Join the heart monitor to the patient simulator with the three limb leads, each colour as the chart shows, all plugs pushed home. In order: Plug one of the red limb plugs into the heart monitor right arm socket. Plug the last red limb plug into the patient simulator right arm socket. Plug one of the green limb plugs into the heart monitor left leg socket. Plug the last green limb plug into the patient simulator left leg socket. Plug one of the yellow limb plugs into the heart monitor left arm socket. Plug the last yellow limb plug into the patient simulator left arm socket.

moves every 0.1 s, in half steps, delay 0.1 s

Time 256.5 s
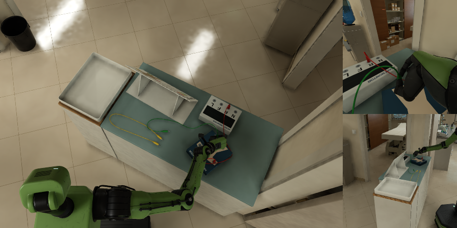C567 R581898385505580560599490505001t518534606i519557608m507545563r490544556e524841291

Rt500506498i500494497
Rt500503499i500496498
Rm500500501r500499501
R500500500t501504498m500500502
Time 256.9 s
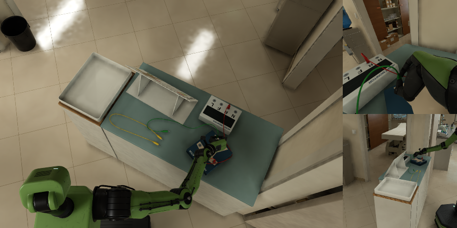C567 R581902386501573568600498500002t517534607i518557608m507545563r490544556e523842292

hold
R499504498499496498500
R499510496501490497500
R499514496503488497500
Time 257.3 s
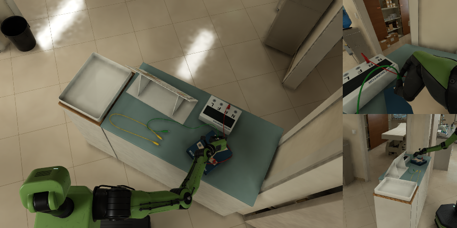C567 R581902386501573568600498501002t518534607i519557608m507545565r490543557e523842292

R499512498501492497500
R500508500
R500508500500498500500
R500506500
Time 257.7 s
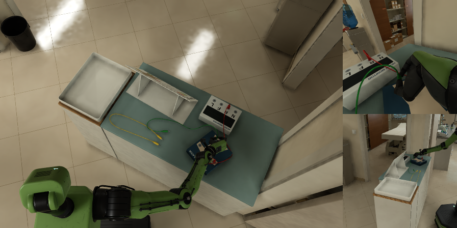C567 R581904386499573569600496506002t518534607i519557608m507545565r490543557e522842293

R500506500
R500504500
R500506500
R500504500500498500500
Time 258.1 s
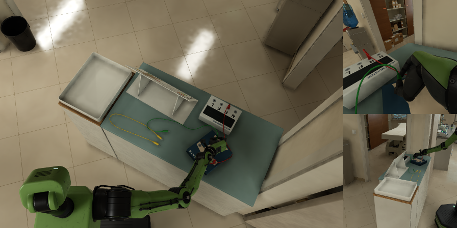C567 R581906386498572569600496507002t518534607i519557608m507545565r490543557e522843294

hold
hold
hold
hold
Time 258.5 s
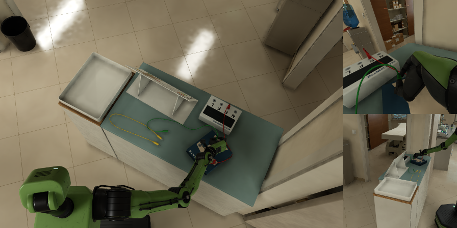C567 R581906386498572569600496508002t518534607i519557608m507545565r490543557e521843294

Rr500500501
hold
R500504500
R500508500i501495497m500500499r500500499
R500510500t500505498
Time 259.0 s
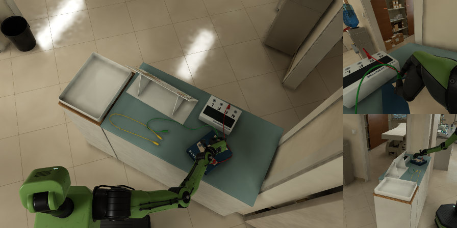C567 R581906385498572569600496508002t518534607i519557608m507545565r490543558e521843294

R500510500t500506497i501494497
R501506502t500507497i501494497m500500499
Rt500508496i501493496r500501499
Rt500509496i501492496
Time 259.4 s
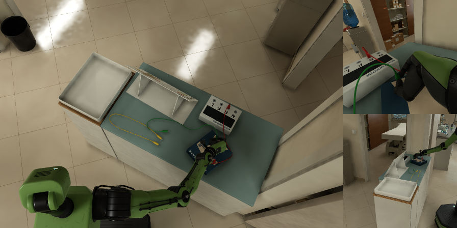C567 R581908385497572569600496508001t518534606i519556608m507545564r490543557e521843295

Rt500508496i501493496
Rt500509496
Rt500506497i501495497
Rt500501499i500499499
Rt500499500i500501500
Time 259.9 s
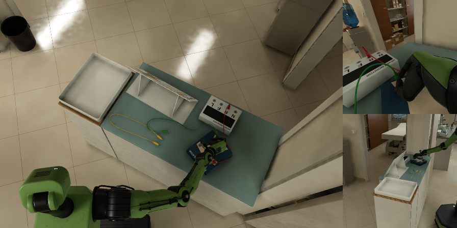C567 R581908385497572569600496508001t518535606i519556608m507545563r490543556e521843295

Rt500497501i500503500
Rt500496501
Rt500499500i499504500m500499504r500498503
Rm500499507r500497506
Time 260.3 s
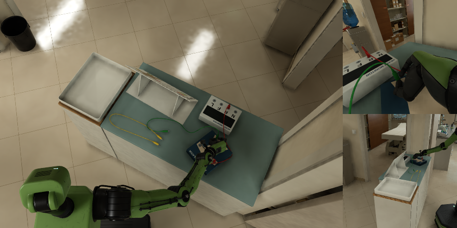C567 R581908385497572569600496508005t518531607i519559607m507545563r490543556e521843295

Rm500498507r500497507
Rm500500506r500499506
Rm500500502r500500504
R500496500m499500502r500500503
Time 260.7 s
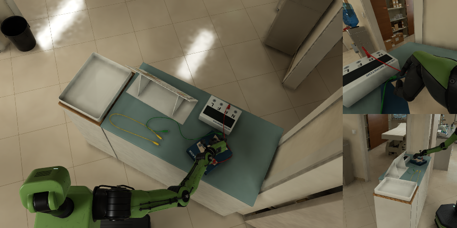C567 R581908385497572569600496508004t518533606i518561608m507543571r490540563e521843295

R500488500m499500502
R499480503500502500500
R497476505
R497480505500502500500m500500501
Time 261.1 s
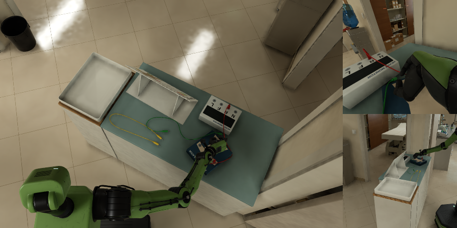C567 R581906386498572569600496507005t518533606i518561608m506543573r490540566e522843294

hold
hold
R498500501
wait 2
R495494506490492488500t500497500i500503500
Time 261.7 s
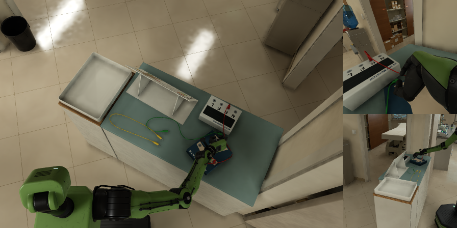C567 R581903386499572569600496506004t518533606i518561608m506543574r490540566e522842293

R493486513478480477500
R489478520468470466500
R486480521462464459500
R481480520461460456500
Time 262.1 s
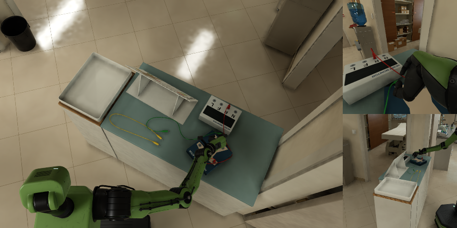C567 R580901388502581559597484519009t518530606i518564608m506543574r490540566e523842294

R480482517461458456500
R481484514459458454500
R481486512459458454500
R478488511461458456500
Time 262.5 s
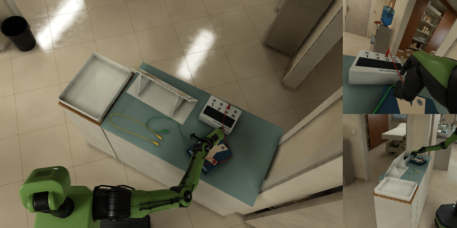C567 R577898391513591540581467548009t518530606i518564608m506543574r490540566e523841295

R478488511461458456500
R478488509461458456500
R478490509461460456500
R479492507459460454500
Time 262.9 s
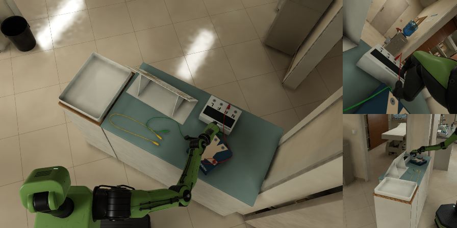C567 R574895393537591519546465581009t518530606i518564608m506543574r490540566e522842296

R481492506460458454500
R483494505460458454500
R484498503461460456500
R488498502468468464500
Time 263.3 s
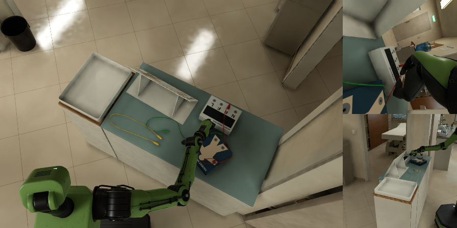C567 R571893393561579509510481598009t518530606i518564608m506543574r490540566e520843296

R494500500475478474500
R497500499487488485500
hold
R500500500
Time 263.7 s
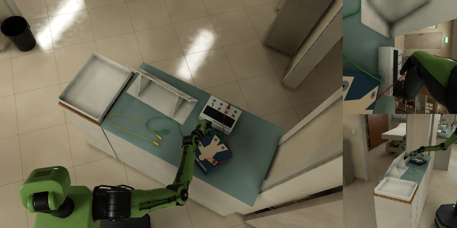C567 R570893394574566507491499600009t518530606i518564608m506543574r490540566e519845297

hold
R500504500
R511526501498500501500
R523550499498498501500
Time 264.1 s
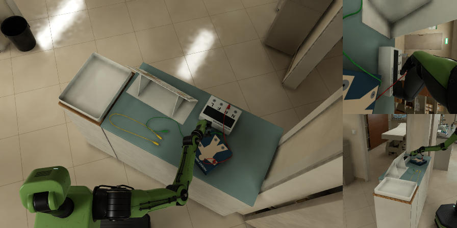C567 R570893394574566508491499600009t518530606i518564608m506543574r490540566e519845297

R529564499
R529564499
R516556499
R506544498499500503500
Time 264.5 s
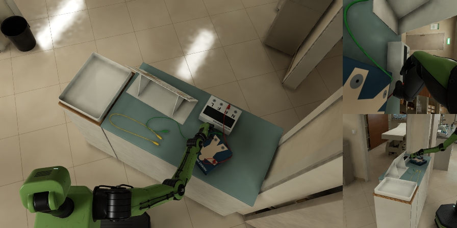C567 R576906393574567508490500599009t518530606i518564608m506543574r490540566e515846303

R499530498
R500518500
R500510500
hold
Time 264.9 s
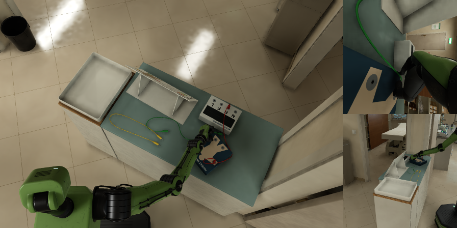C567 R576911393573568507490500599009t518530606i518564608m506543574r490540566e513846308

R498502501
Rt500499500
hold
R500502500
R500502500500500500500t500504500i500496500
Rt500505500
Ri500495500
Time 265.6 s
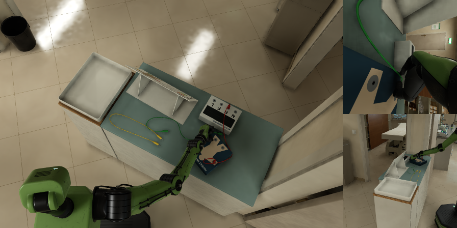C567 R576912393573568508489500599009t517529606i518564608m506543574r490540566e513846309

Ri501495500
Rt500502500i501495500
Ri501494499
Rt500502500i500494499
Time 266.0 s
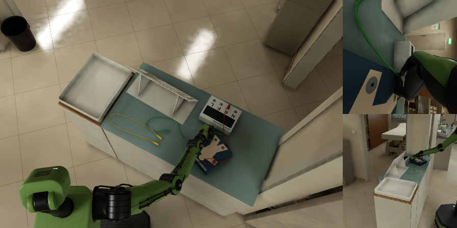C567 R576912394573568508489500599002t517535606i518560609m506543574r490540566e512846309

Rt500502500i500494499
Rt500502500i500495500
Rt500502500i501495499
Rt500503500i501494499
Ri501494499
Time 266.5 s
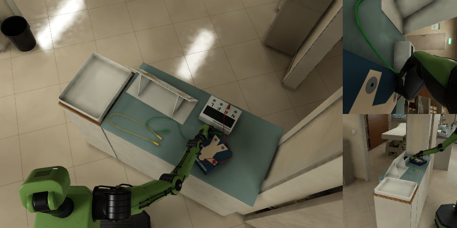C567 R576912394573568508489500599000t517537606i519555609m506543574r490540566e512846309

Rt500504500
Rt500504500i501494498
Rt500505500
Rt500505499
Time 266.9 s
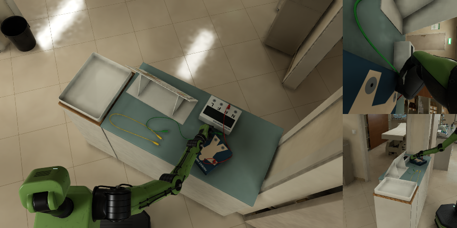C567 R576912394573568508489500599000t518540607i519554609m506543574r490540566e512846309

Rt500502498i500496498
Rt500504497i501494496m500501499r500500498
Rt501506496i502491495m500500497r500500497
R503504495t501507496
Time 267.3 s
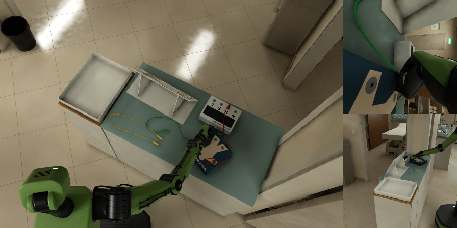C567 R576912394573568508489500599000t518540607i519554609m506543574r490540566e512846309

Rm500500497r500500497
R500502494m500500497r500500497
R500498494m500500497
R501490496m500500497r500500497
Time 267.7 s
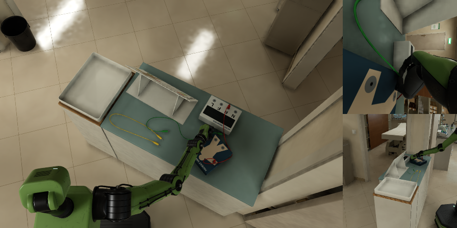C567 R576911394573568508489500599000t519541606i521553609m506543570r490540561e513846309

R501478497499500498500m500500497
R501464502501500497500t500505497i500494496m500500497r500501497
R500460500501500496500t499503498i499496497m500500497
R500470500i499497498m500501499r500502499
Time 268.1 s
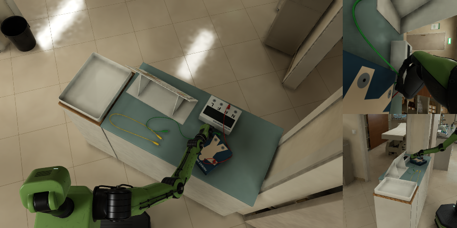C567 R576908393574567507490500599000t519541606i521552608m506543566r490540558e514846305

Rr500501501
R501498502t500503499m500501502
hold
Rr500500501
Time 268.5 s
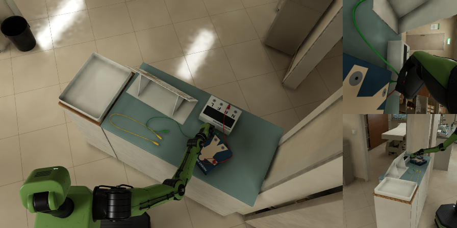C567 R576904393575566507490500599000t518541606i519552608m506544565r490542558e516845303

hold
R500494500501498497500
R500480500501496496500
R500464500501492491500
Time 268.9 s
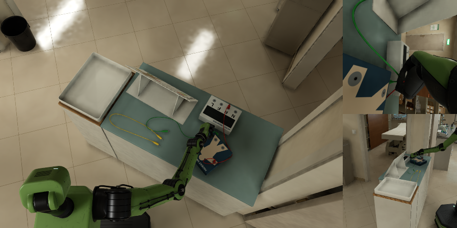C567 R576904393575566508489500599000t518541606i519552608m506545566r490542559e516845303

R497450499503488489500
R494446495502486487500
R491448490500486485500
R482464483496484487500
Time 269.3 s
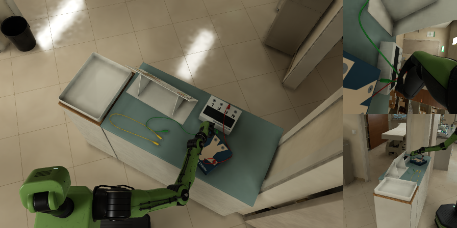C567 R576893393579559516481500598000t518541606i519552608m506545566r490542559e520844297

R470488470493484490500
R463510461490486495500
R465528463490494501500
R470540470491498505500
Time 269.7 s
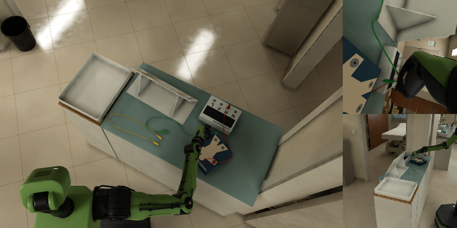C567 R570891387581555521471507595000t518541606i519552608m506545566r490542559e524842287

R471548473494500506500
R473548473494500508500
R473544473494502508500
R476538476494502506500
